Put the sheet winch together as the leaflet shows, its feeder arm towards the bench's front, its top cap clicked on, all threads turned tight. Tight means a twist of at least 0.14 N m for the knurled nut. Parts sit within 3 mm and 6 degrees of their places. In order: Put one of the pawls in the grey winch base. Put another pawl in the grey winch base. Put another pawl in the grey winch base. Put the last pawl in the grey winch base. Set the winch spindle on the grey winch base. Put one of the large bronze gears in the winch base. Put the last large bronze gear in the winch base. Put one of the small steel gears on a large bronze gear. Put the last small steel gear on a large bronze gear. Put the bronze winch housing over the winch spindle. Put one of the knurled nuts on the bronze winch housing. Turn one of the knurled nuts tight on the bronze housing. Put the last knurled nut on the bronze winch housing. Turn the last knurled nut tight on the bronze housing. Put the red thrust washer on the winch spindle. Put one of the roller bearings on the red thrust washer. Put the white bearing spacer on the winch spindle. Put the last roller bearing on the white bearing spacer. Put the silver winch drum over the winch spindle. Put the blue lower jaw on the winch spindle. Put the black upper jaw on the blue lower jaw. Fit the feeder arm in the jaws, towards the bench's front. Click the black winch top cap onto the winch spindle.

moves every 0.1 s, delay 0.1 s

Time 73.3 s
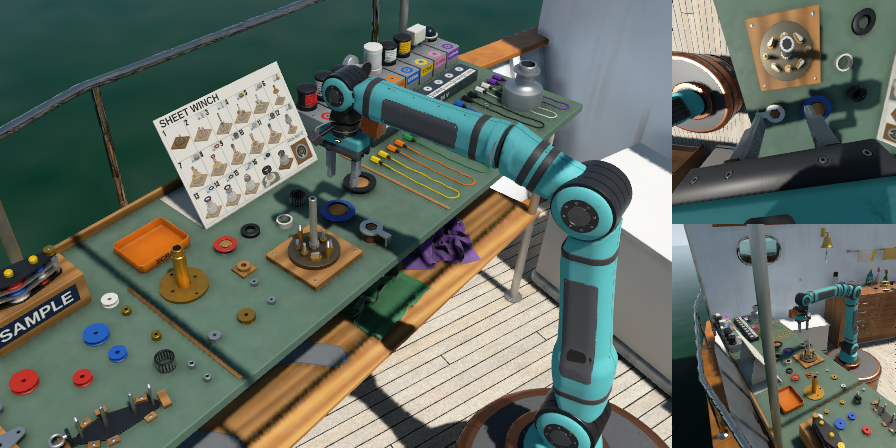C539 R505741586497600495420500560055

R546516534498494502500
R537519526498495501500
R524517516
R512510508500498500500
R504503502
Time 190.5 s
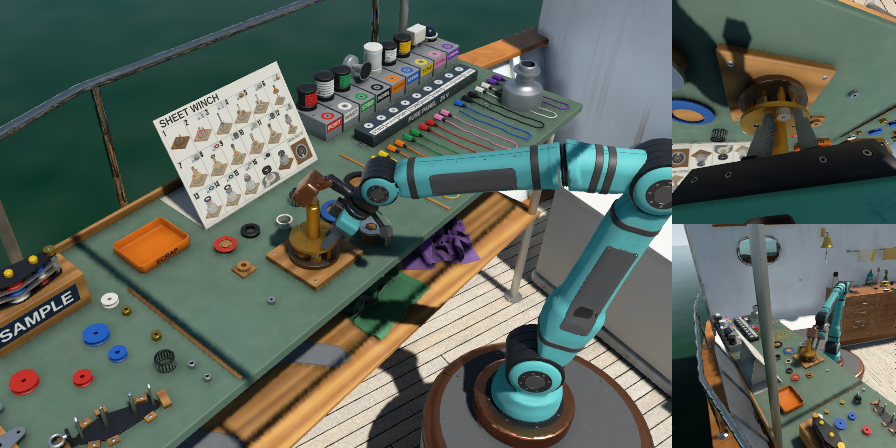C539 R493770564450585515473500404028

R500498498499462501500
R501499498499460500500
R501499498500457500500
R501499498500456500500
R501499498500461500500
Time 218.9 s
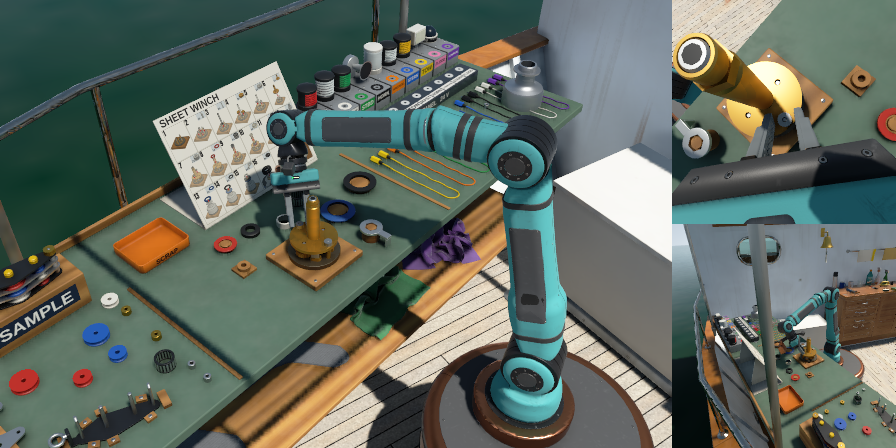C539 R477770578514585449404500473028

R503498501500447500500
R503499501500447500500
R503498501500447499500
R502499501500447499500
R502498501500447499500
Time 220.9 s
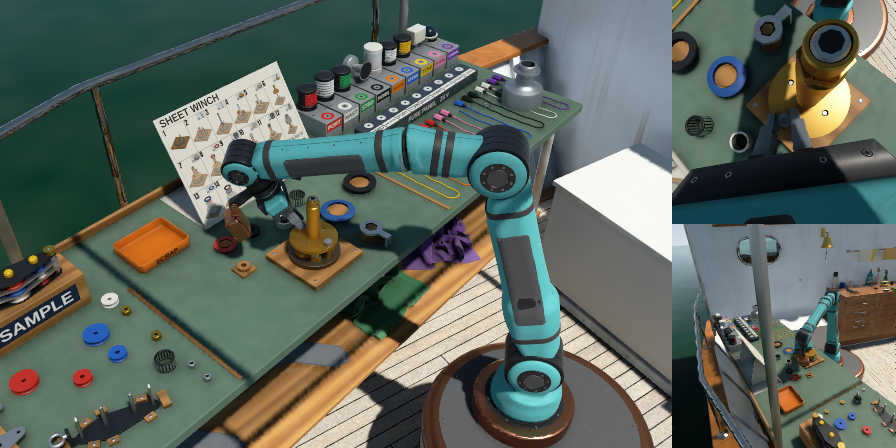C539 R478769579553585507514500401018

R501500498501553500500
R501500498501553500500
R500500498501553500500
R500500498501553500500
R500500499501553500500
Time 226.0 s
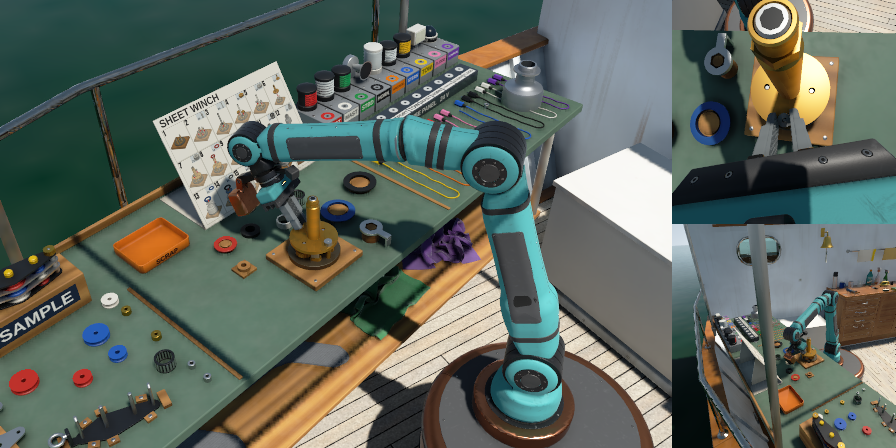C539 R478770579546585474451499413017

R500499499500553499500
R500499499500553500500
R500499499500553500500
R500499499500553499500
R499499500500553499500
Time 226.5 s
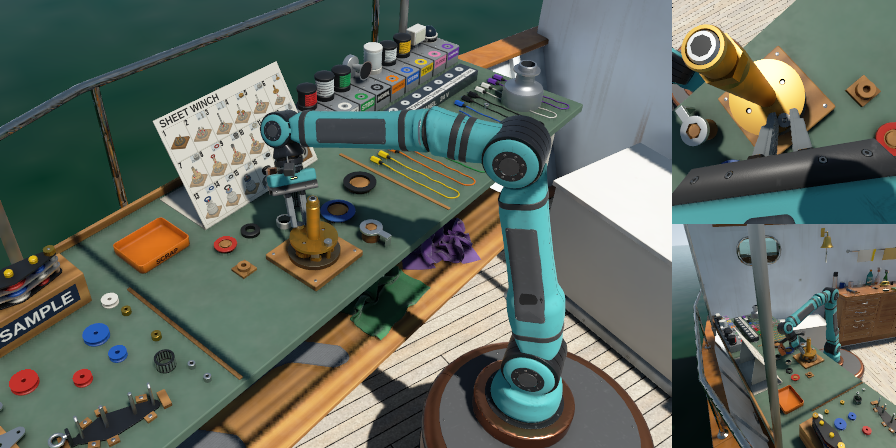C539 R477770578512585449403499475017

R499499500500553499500
R500499500500552499500
R500499500500544499500
R500498500500534499500
R501498500499519499500
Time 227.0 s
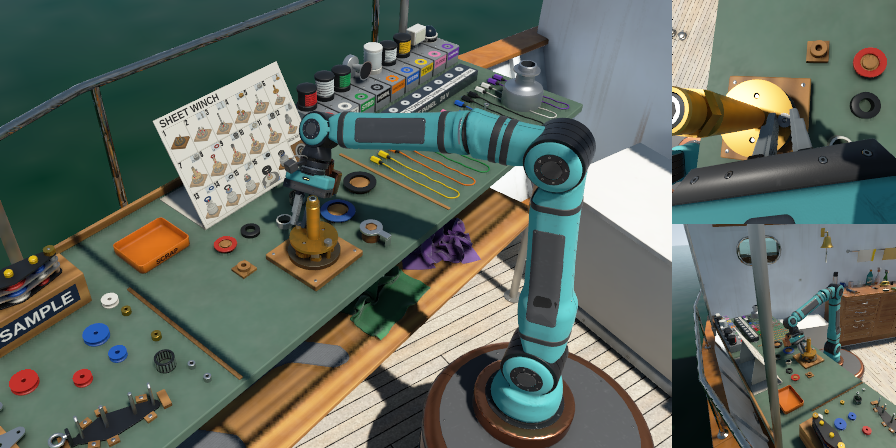C539 R476770578474585454413499549017

R501498500499509500500
hold
R501498500500501500500
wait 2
R502498500500491500511
R502498499500480500500
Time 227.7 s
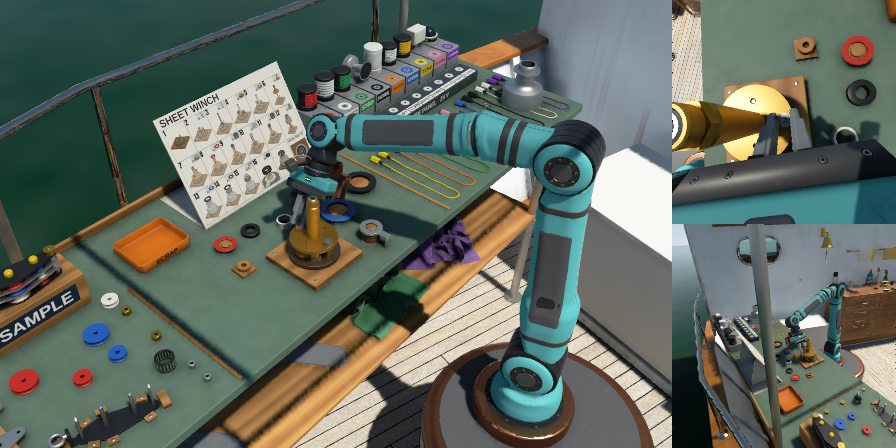C539 R476770578469585457419500559017

R502499499500466500500
R502499499500456500500
R503499499500449500500
R503499500500447499500
R504499499500447499500
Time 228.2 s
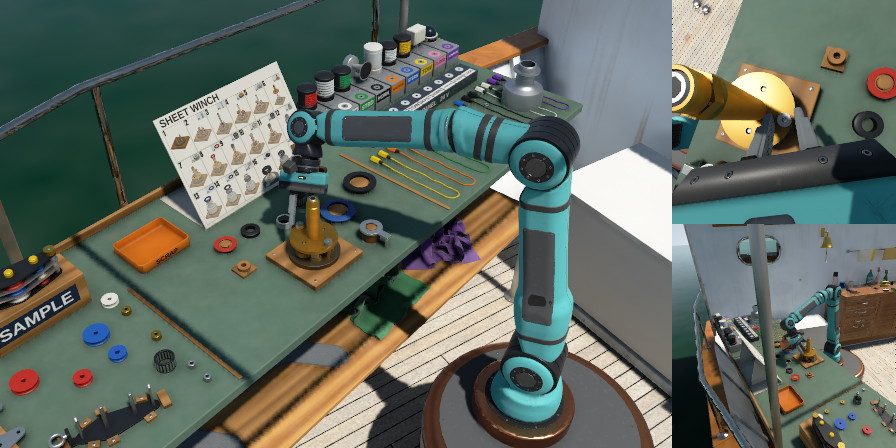C539 R477770578493585448401500513028

R504499500500447499500
R504498500499447500500
R503498501499447500500
R503499501499447500500
R503498501500447500500
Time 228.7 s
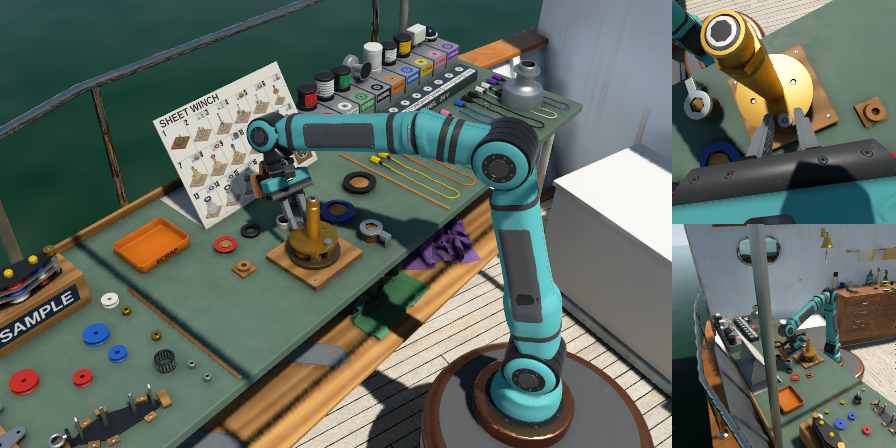C539 R478770578534585459423500436028

R502498501500447500500
R502498501500447500500
R502499502500448500500
R502499502500448500500
R501498502500447500500
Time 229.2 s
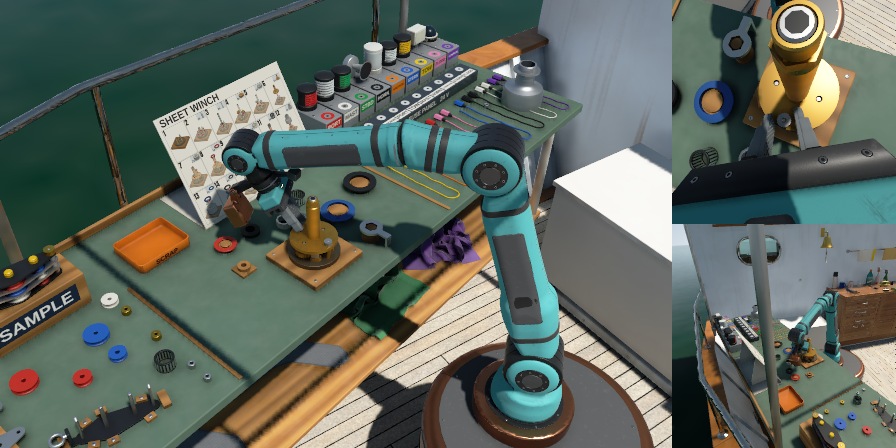C539 R478770579553585496493500400028

R500498502500448500500
R500498502500456500500
R501499501500467500500
R501499501500481500500
R501499500500493501472
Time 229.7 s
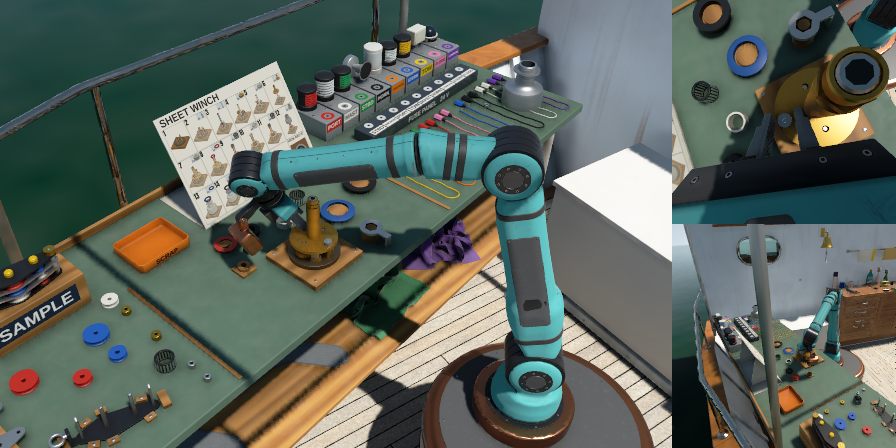C539 R478770580543585532561499420028

R501499500500507501500
R502499499500519501500
R502499499500534500500
R502499498500544500500
R502499498501551500500
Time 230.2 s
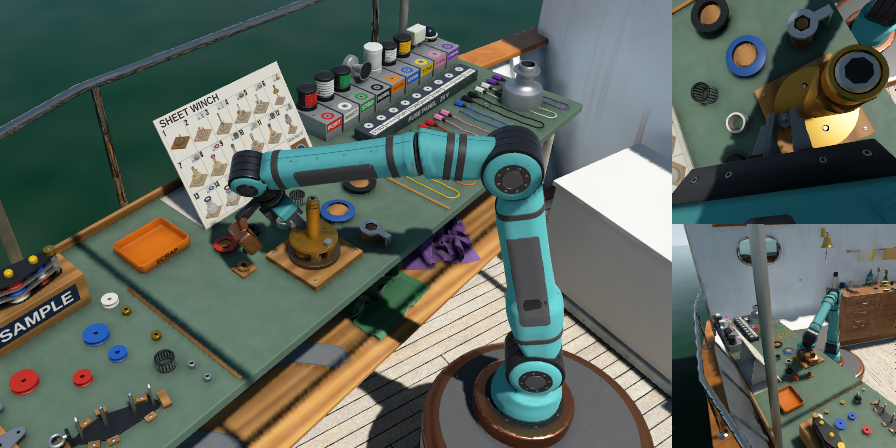C539 R478770580545585527551500414018

R502499498501553500500
R501499498501553500500
R501499498501553500500
R501499498501553500500
R500499498501553500500
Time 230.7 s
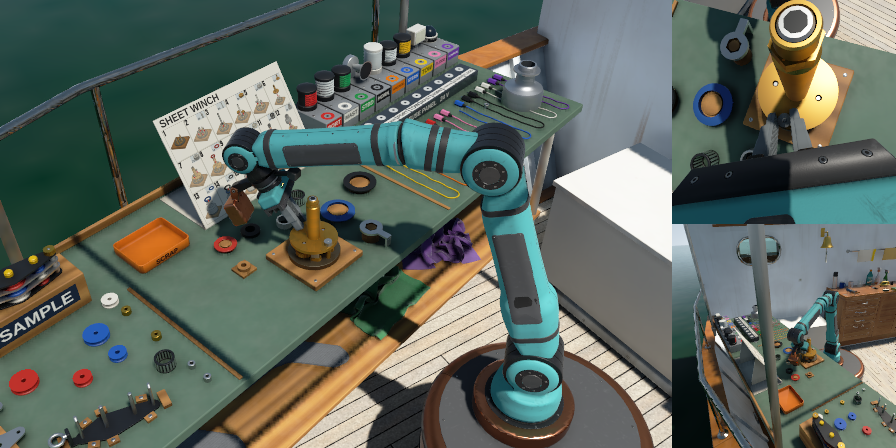C539 R478770579551585486474499403018

R500499498501553500500
R500499499501553500500
R500499499500553499500
R500499499500553499500
R499499499500553499500
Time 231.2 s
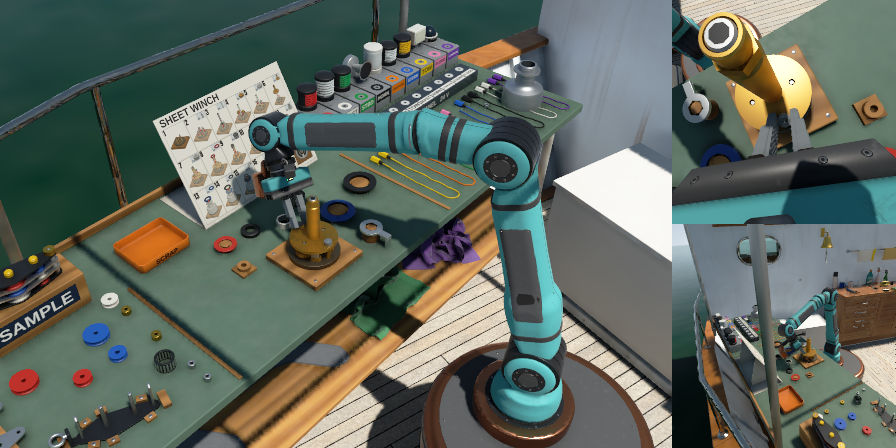C539 R478770578525585453412500453018

R499499500500553499500
R499499500500553499500
R500499500500551500500
R500499501500544500500
R501499501500534499500
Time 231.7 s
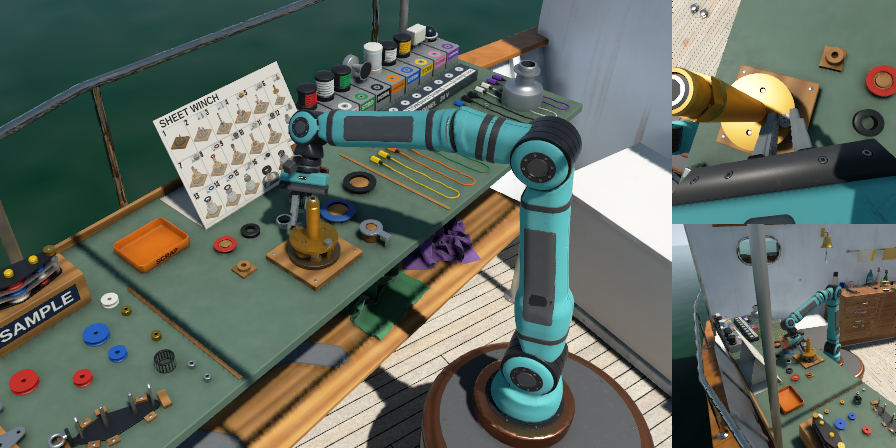C539 R477770578483585450405500531018

R501499500500520499500
hold
hold
hold
R502499500500491499510
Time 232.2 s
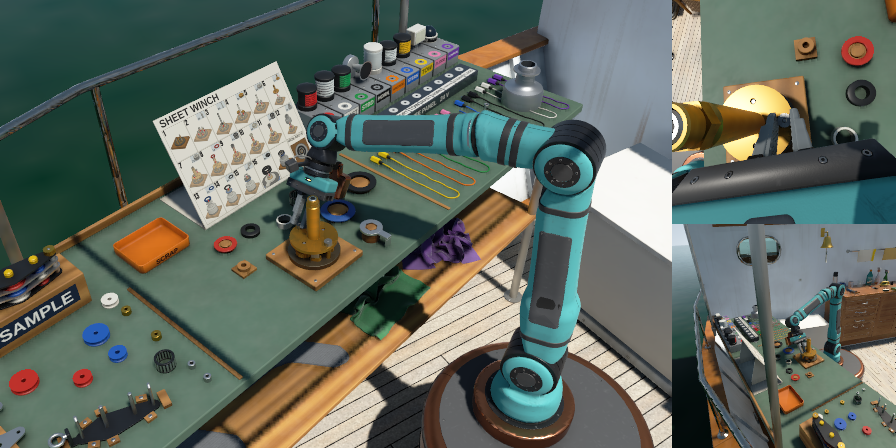C539 R476770578468585457419500559018

R502499500500481499500
R502499500500466500500
R502498499500456500500
R503499498499449500500
R503499499500447499500
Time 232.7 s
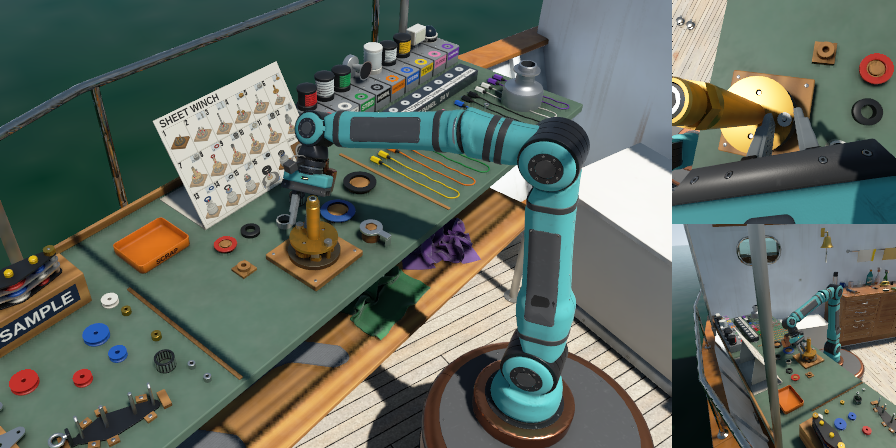C539 R477770578485585450404500529028

R504499499499447500500
R504498500500447500500
R504498500499447500500
R503498501500447499500
R503499501500447499500
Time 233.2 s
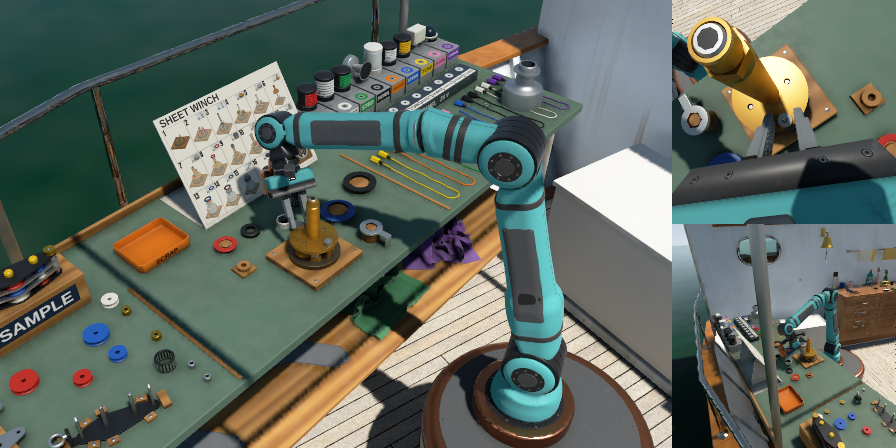C539 R478770578526585454413500450028

R503498502500447500500
R502499502500447500500
R502498502500447500500
R501499501500447500500
R501498501500447500500
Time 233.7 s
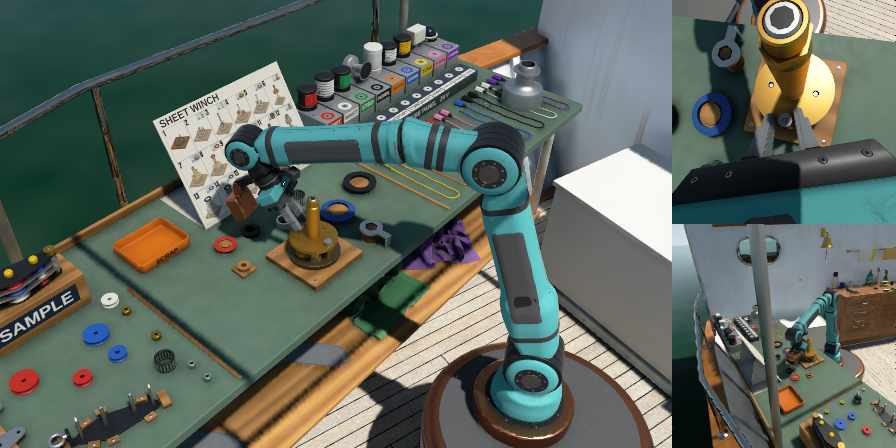C539 R478770579550585484469500405028

R501498502500447500500
R501498502500449500500
R501499502500456500500
R501499501500466500500
R501499500500480500500
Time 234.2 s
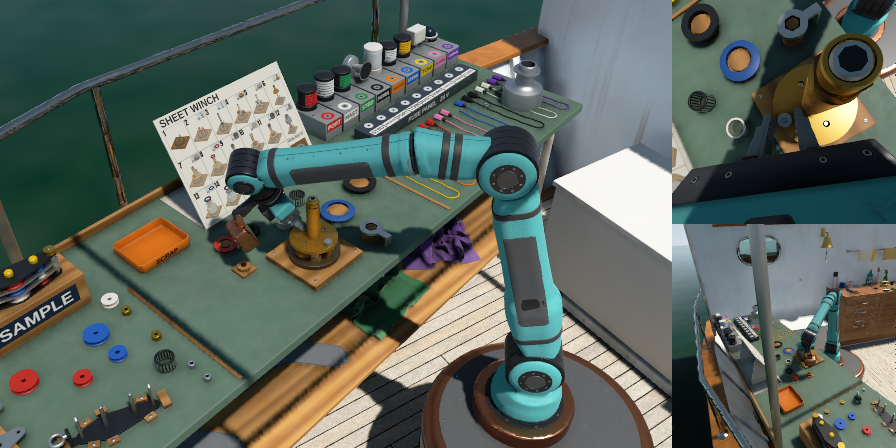C539 R478770580545585528553500415028

R500498500500493500472
R501499500500508501500
R501499500500520501500
R502499499500534501500
R502499498500544500500
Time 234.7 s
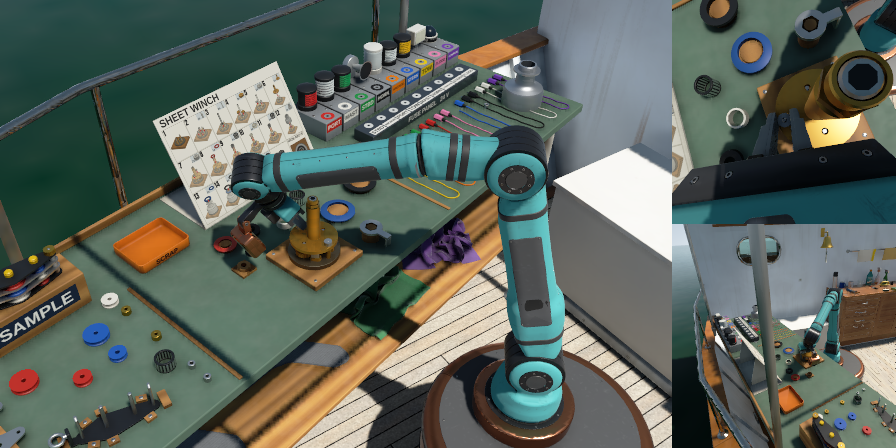C539 R478770580543585532560500420017

R502499498500551500500
R502499498500553500500
R502499498501553500500
R501499498501553500500
R501499498501553500500
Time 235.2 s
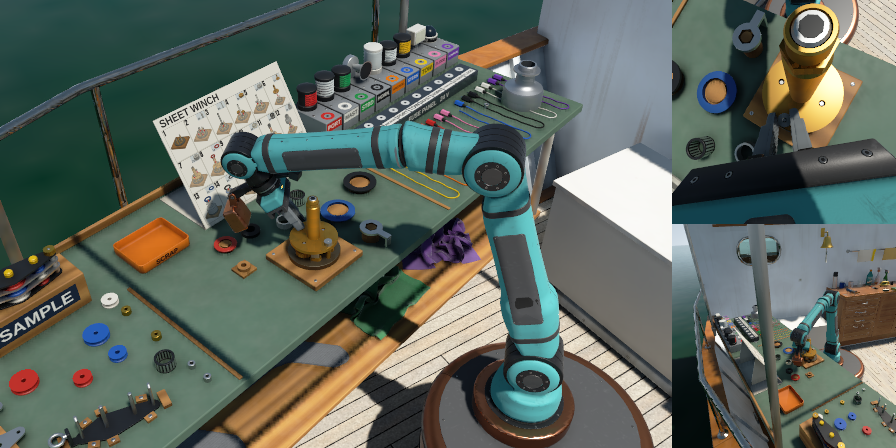C539 R478770579553585494490499400017

R501499498500553500500
R500499498500553500500
R500499499500553499500
R500499499500553499500
R500499499500553499500
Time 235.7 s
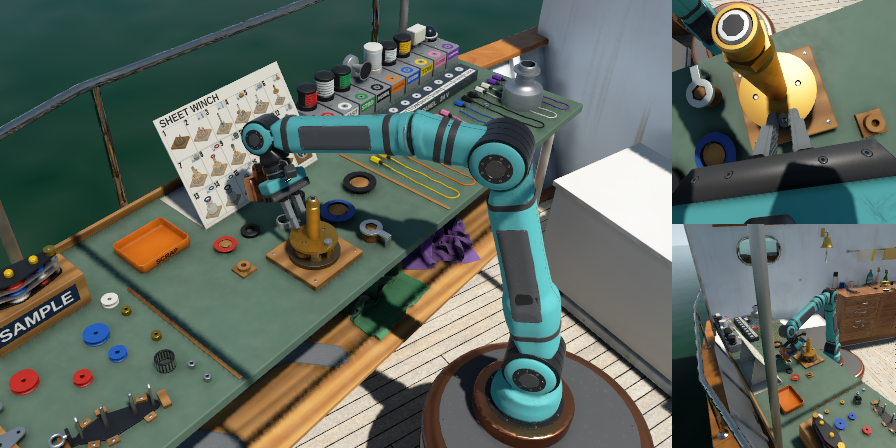C539 R478770578532585458421499439017

R500499499500553499500
R499499499500553499500
R499499500500553499500
R499499500500552499500
R500499500500544500500
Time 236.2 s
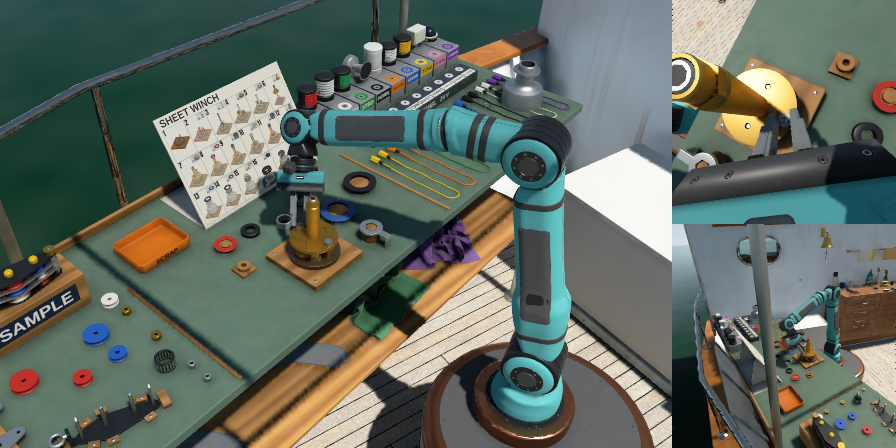C539 R477770578496585447400500507017

R500499500500534500500
R501499500500520500500
hold
hold
hold
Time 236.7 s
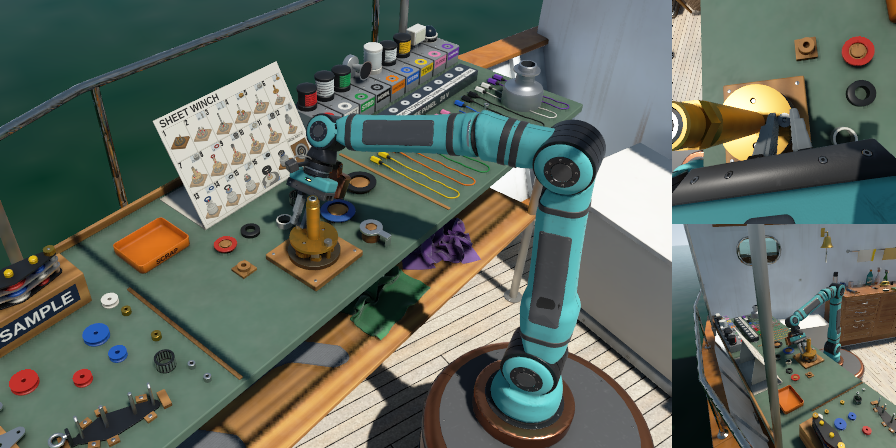C539 R476770578469585457419499559017

R501499499499491499511
R502499499500481499500
R502499500500466500500
R503498499500456500500
R503499499499449500500
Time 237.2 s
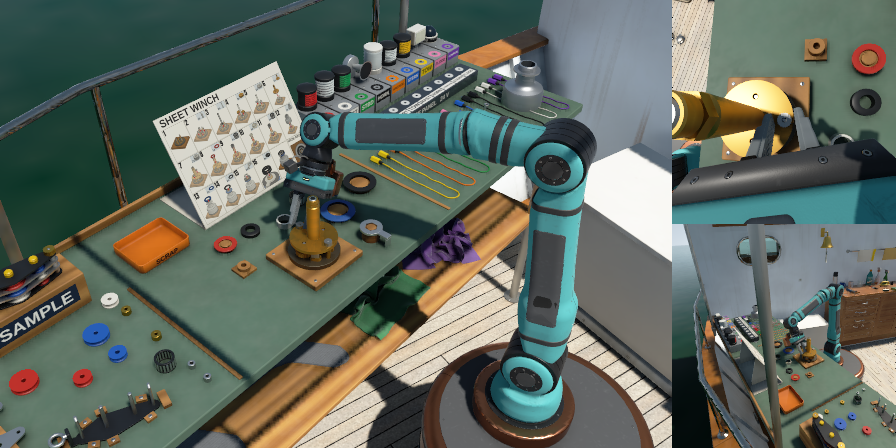C539 R477770578478585452409500542028

R503499499500447499500
R503499500500447500500
R504498500500447500500
R504498500499447500500
R503499500499447499500
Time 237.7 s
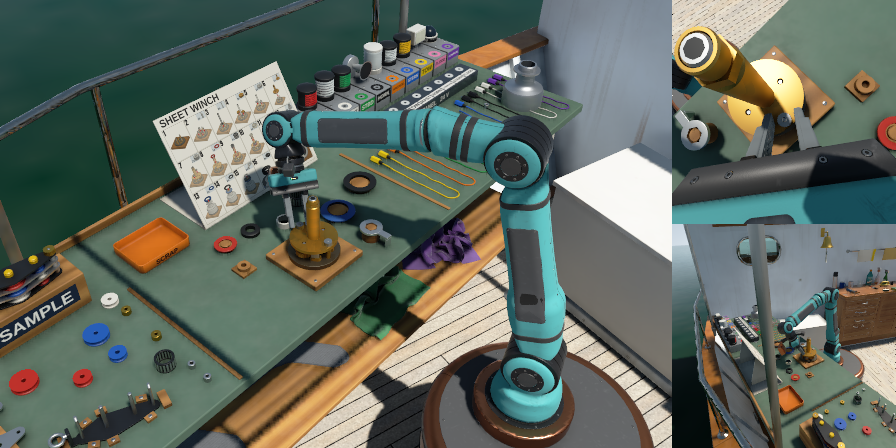C539 R477770578518585451406500465028

R502499501500447499500
R502499502500447500500
R503498502500447500500
R503498501500447500500
R502498501500447500500
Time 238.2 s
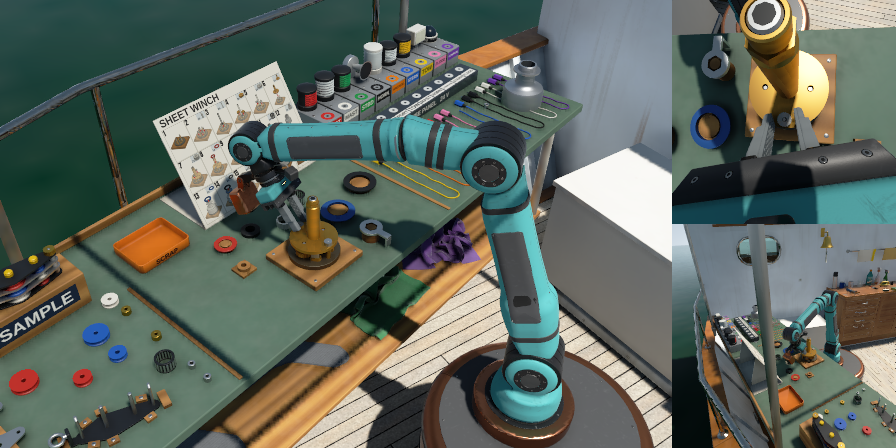C539 R478770579549585480462500408028

R501499502500447500500
R501499502500447500500
R501498502500449500500
R500498501500457500500
R500498501500467500500
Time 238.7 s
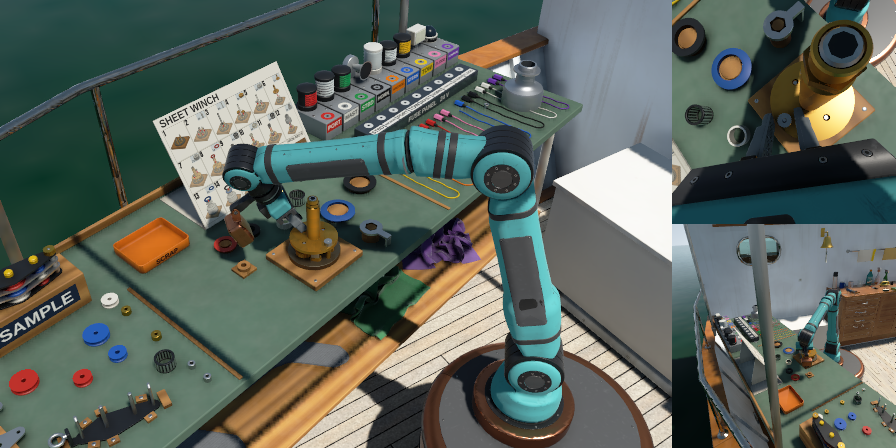C539 R478770580549585522541500409028

R500499501500480500500
R501499500500492501472
R502499500500507501500
R502499499500520500500
R502499499500534500500
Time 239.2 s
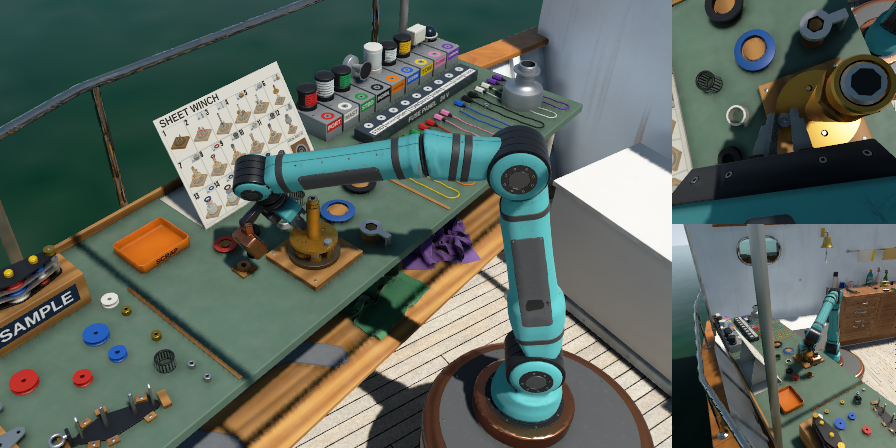C539 R478770580540585535565500424018

R502499499500545500500
R502499498500551500500
R502499498500553500500
R502499498501553500500
R501499498501553500500
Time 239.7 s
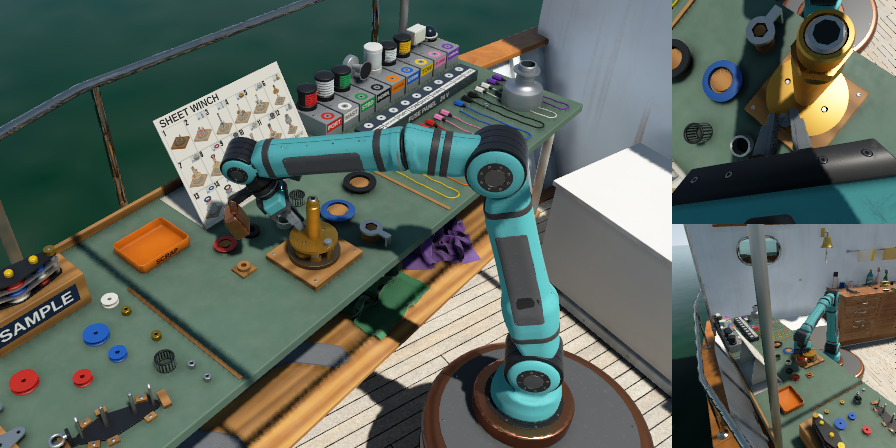C539 R478770579553585503506499400017

R501499498501553500500
R501499498501553500500
R501499498501553500500
R500499498500553500500
R500499499500553499500
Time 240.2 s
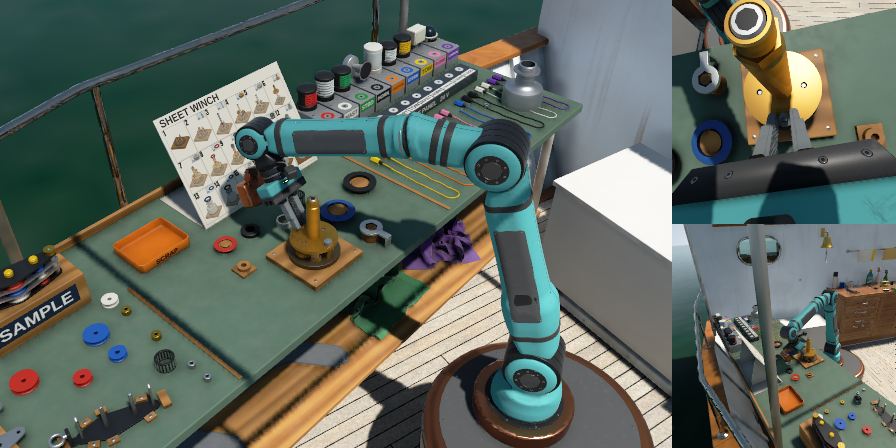C539 R478770579538585464432500427017

R500499499500553499500
R500499499500553499500
R500499499500553500500
R500499500500553500500
R500499500500552499500
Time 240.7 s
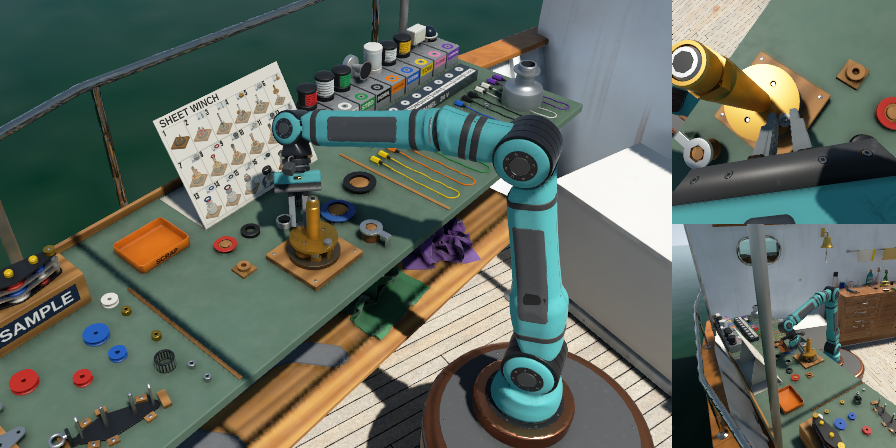C539 R477770578500585447400500499017

R500499500499544499500
R500499500499534499500
R501499500499520499500
hold
hold
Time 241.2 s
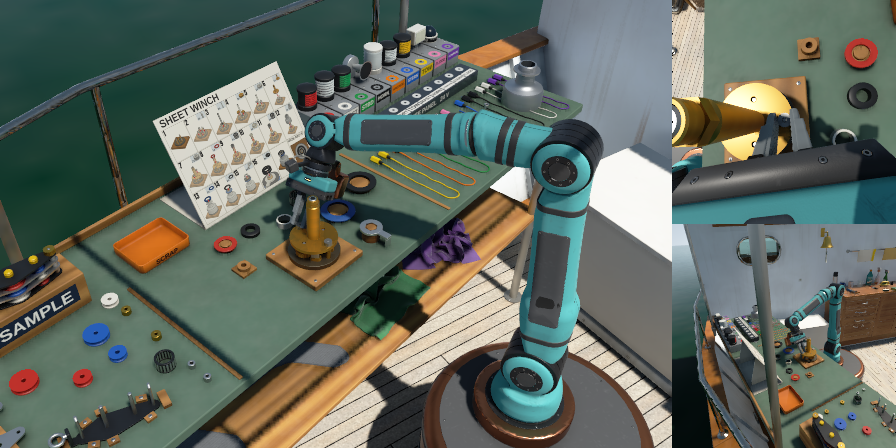C539 R476770578469585457418500558017

hold
R502499499500491500511
R502499499500481500500
R502499499500466500500
R502498499500456500500
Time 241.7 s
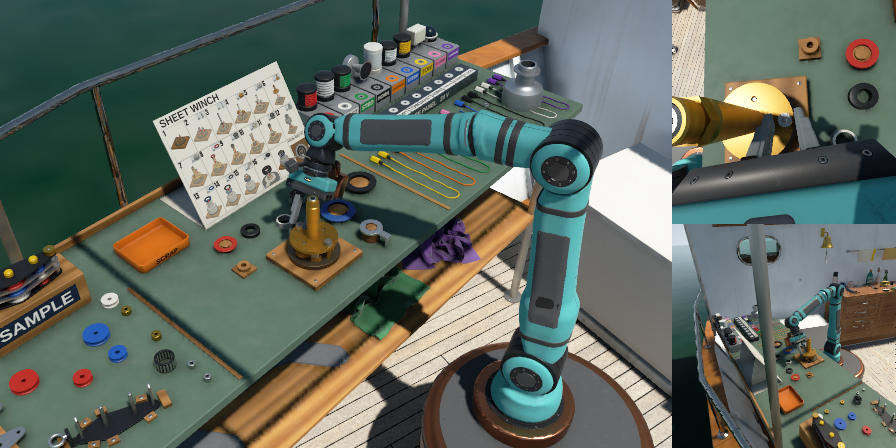C539 R477770578473585455414500551028

R503499499500449500500
R503499499500447499500
R504499499500447499500
R503498500499447499500
R504498501499447500500
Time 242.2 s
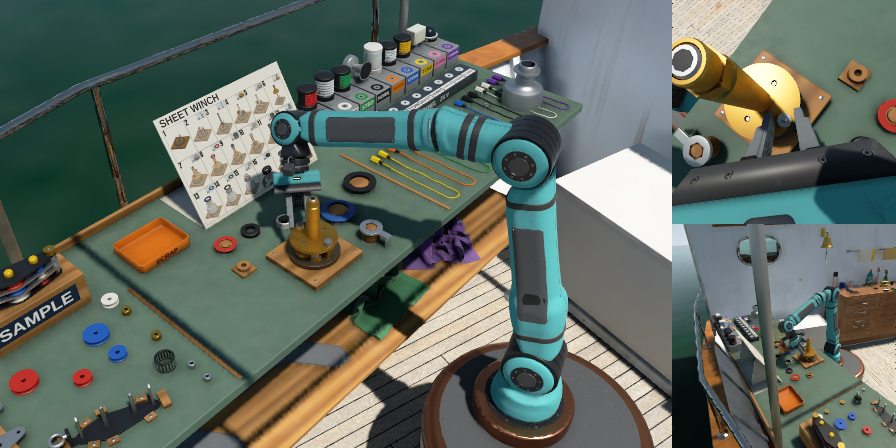C539 R477770578510585449402500480028

R503498501499447500500
R503499501500447500500
R503498501500447500500
R502499502500447500500
R502498502500447500500
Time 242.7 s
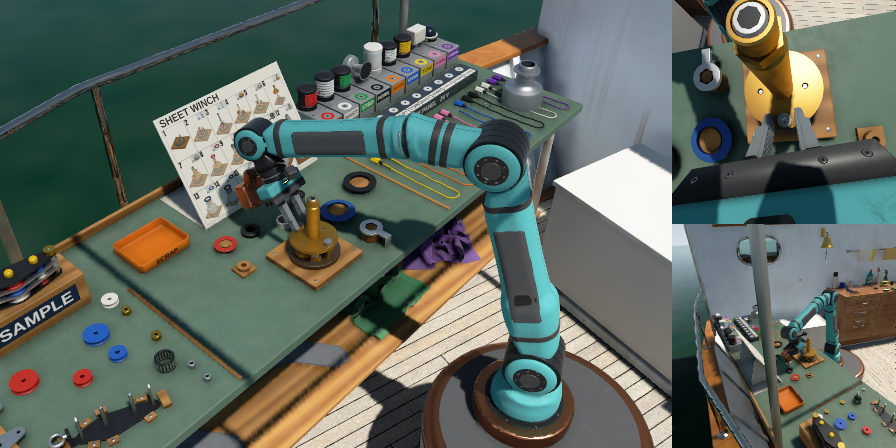C539 R478770579545585472447500415028

R502499502500447500500
R502499501500447500500
R501499501500447500500
R500498502500449500500
R500498502501456500500
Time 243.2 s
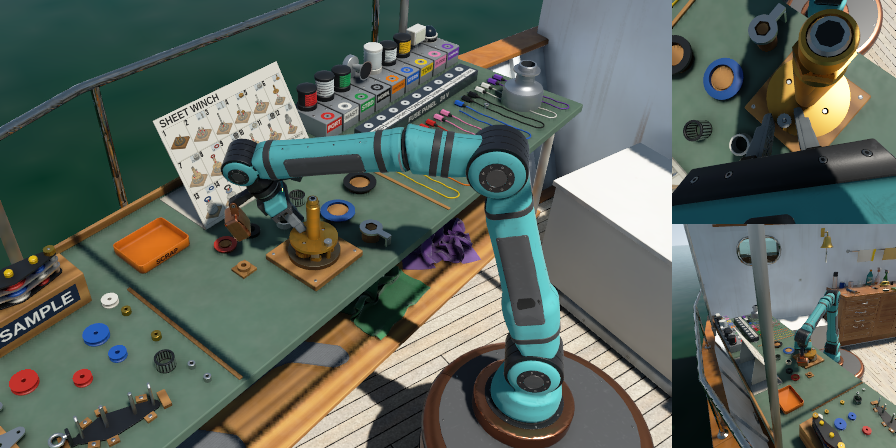C539 R478770579551585513526500403028

R501498501500467500500
R501499500500481500500
R501499500500493500472
R501499500500506501500
R502499500500518501500
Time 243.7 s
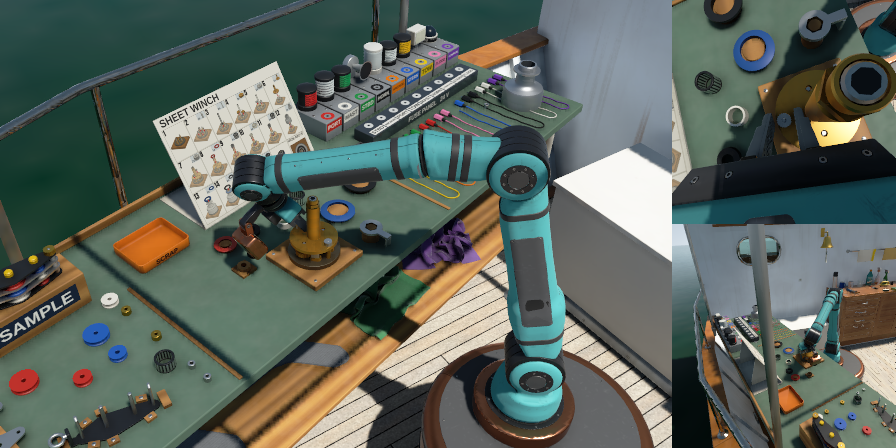C539 R478770580540585535566500425028

R502499499500532501500
R502499499500543500500
R502499498500549500500
R502499498501550500500
R502499498501550500500
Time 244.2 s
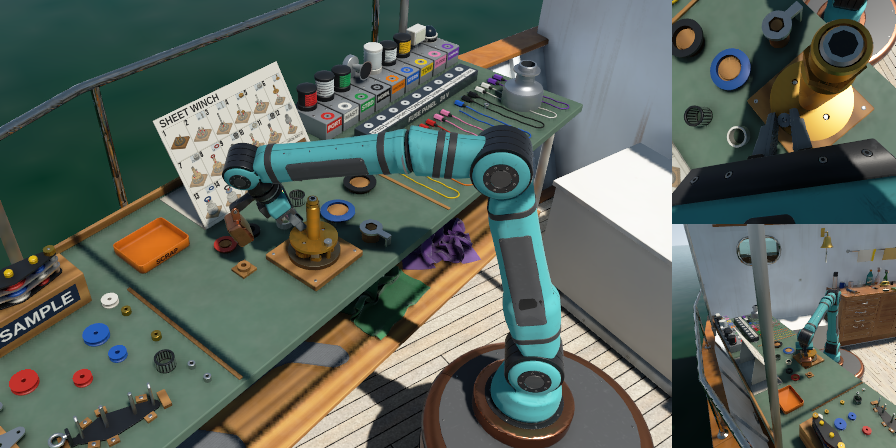C539 R478770580551585512525499403018

R501499498501550500500
R501499498501550500500
R501499498501550500500
R501499498501550500500
R500499499500550500500
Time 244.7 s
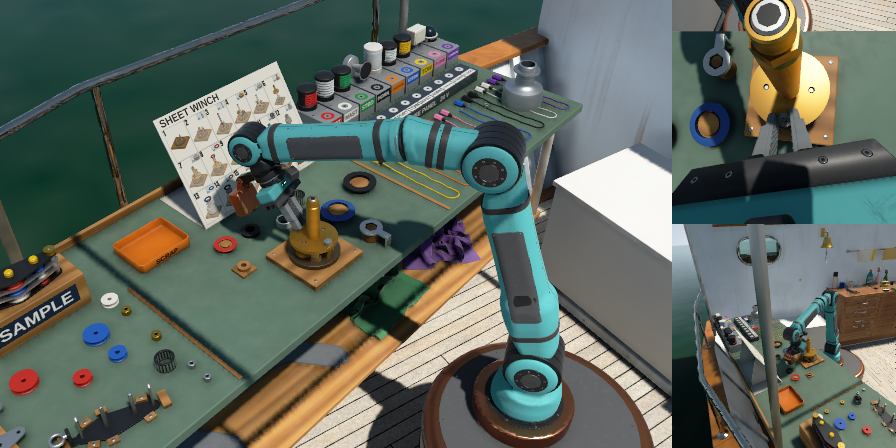C539 R478770579548585477457500410018

R500499499500550499500
R500499499500550499500
R500499499500550499500
R500498499500551500500
R500498500500551500500
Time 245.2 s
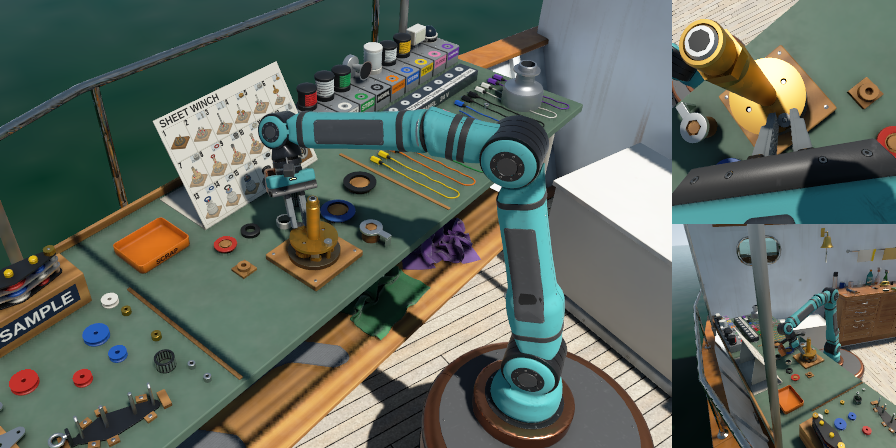C539 R477770578515585449404500472018

R500498500500550499500
R500498501500542499500
R500498501500533499500
R501498501500519499500
hold
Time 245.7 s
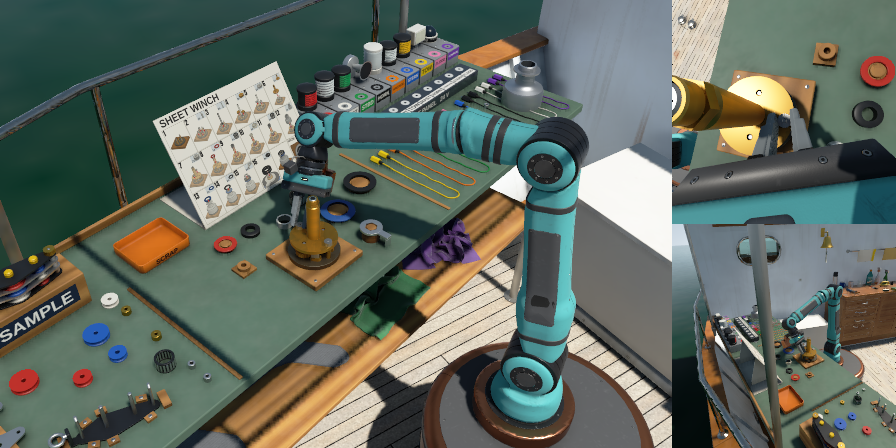C539 R477770578479585451408499538018

hold
hold
R501498500500506500500
R501498500500510500500
R501498500500514500500
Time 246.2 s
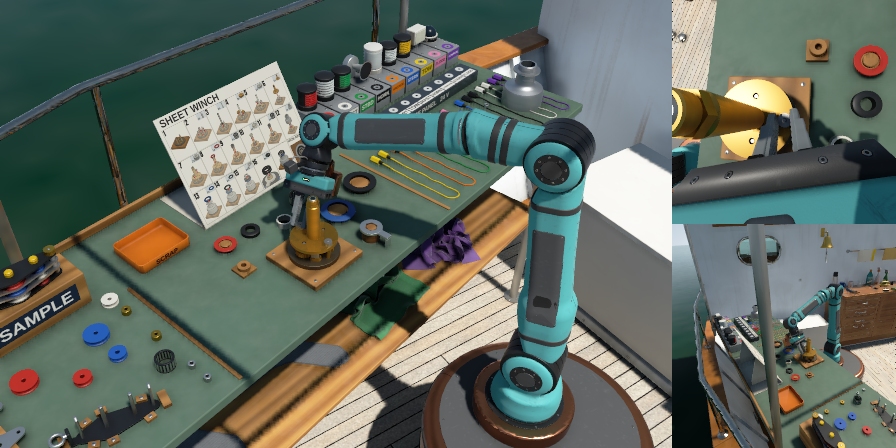C539 R476770578475585453412500547018

R501498500500513500500
R501498500500509500500
hold
hold
hold
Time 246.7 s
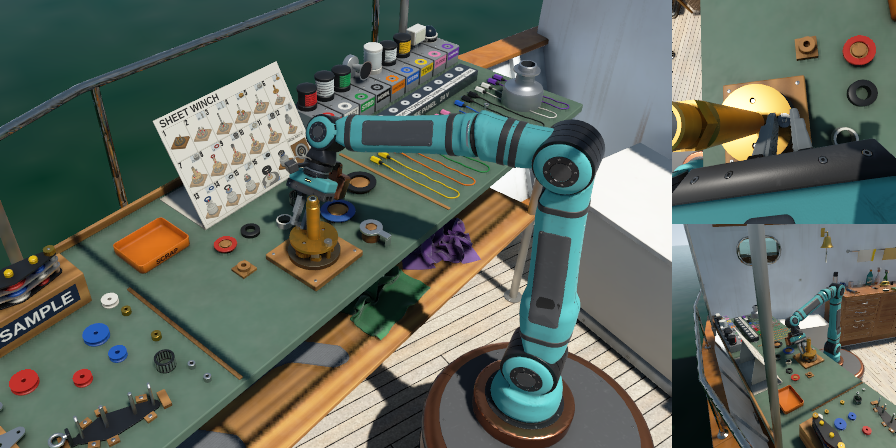C539 R476770578469585457419500558018

R502498500500501500510
hold
hold
R501498500
R501490500
R501476500
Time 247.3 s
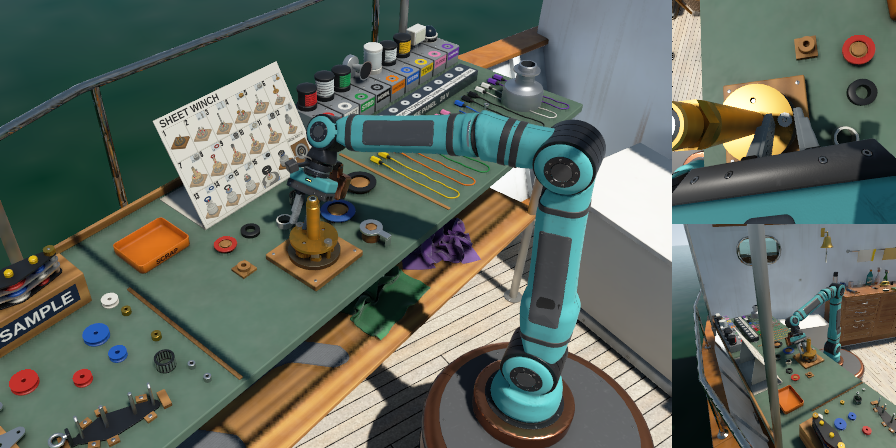C539 R477770578469585457419500559028

R497469500505495497500
R489472500513487492500
R478485500520479489500
R472497500525475488500
R470504501526474489540
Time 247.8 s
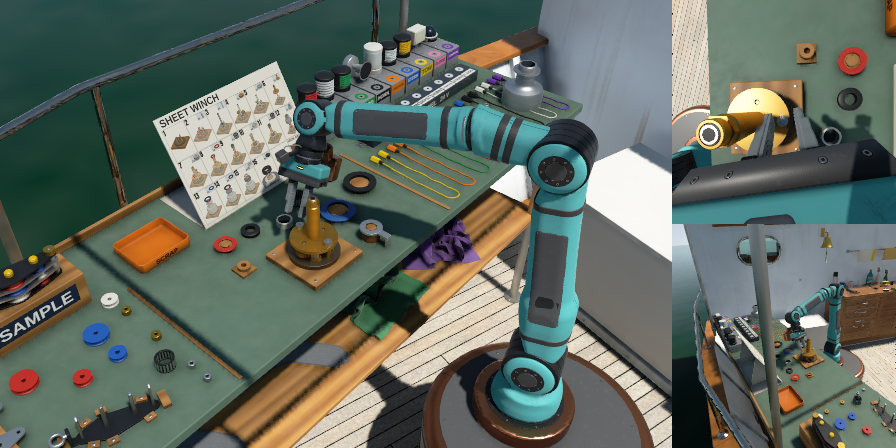C539 R473761579480592465413500549028

R469506502527474491540
R468507503528475494534
R467507503528475497500
R466506503529475499500
R465505503528475501500
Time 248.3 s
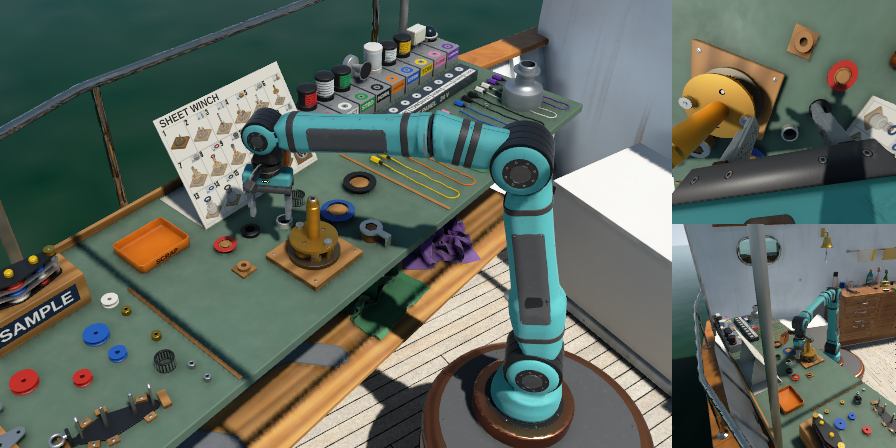C539 R459764580501600503401500511074

R463505503529475503500
R463504502528475506500
R462504502528475508500
R462505501527474510500
R464508500524476511500
